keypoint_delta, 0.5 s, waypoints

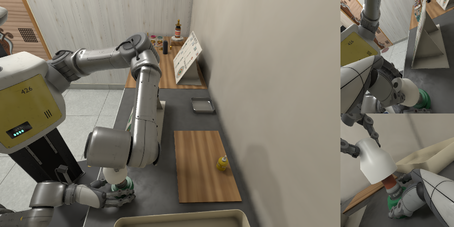R -167 635 304, 65 39 66, 75 -14 -65, 94, tips 13 17 138, 26 124 130, 7 130 132, -15 104 132. L -161 480 299, -1 100 0, 57 0 -82, 39, tips 14 -23 134, 25 -78 135, 7 -80 135, -11 -46 60. Camera 668, 3 67 75, 100 -4 0

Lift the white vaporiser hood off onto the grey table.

R500502500512498489490503509t503520498i500503498m500500500r502483501 L566501517471499506529500497t501470491i498516496m500514495r500500500
